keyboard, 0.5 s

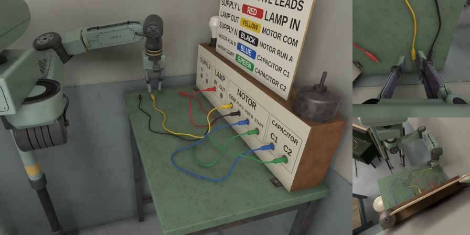R -84 440 974, -3 98 20, -98 0 -19, 27. Base. Camera 504, 1 52 86, 100 -1 0

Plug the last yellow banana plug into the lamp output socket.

> a3 f9 w3 q2
